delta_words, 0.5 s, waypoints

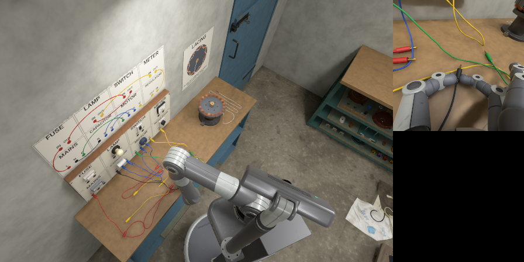R 17 1547 679, -22 52 82, 93 -16 34, 5, tips 0 -16 159, 30 114 165, 0 12 160, -30 119 162. Base. Camera 2381, 6 85 53, 100 -7 0

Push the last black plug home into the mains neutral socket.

R up 10 tipaway 0 close 5t500509494i500484510m500487493r500485510
